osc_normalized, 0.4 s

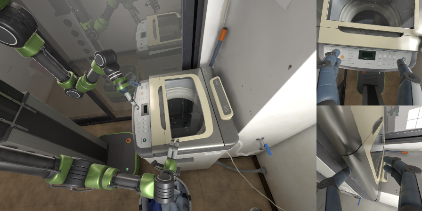R 617 -152 904, 28 90 -34, 13 32 94, 65, tips 0 -42 145, 12 40 147, -12 41 147. L 454 109 1021, 39 -2 -92, -1 -100 2, 126, tips 0 75 145, 12 -74 146, -12 -74 146. Camera 629 -349 1631, -9 52 -85, 99 -7 -15

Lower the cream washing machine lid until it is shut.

[-0.031, -0.045, -0.022, -0.096, -0.025, 0.016, 0.21, 0.000, 0.000, 0.000, 0.000, 0.000, 0.000, 0.000, 0.000, 0.000, 0.000, 0.000, 0.000, 0.000, 0.000, 0.000, -1.00, 0.000, 0.000, 0.000, 0.000, 0.000, 0.000, 0.000, 0.000, 0.000]
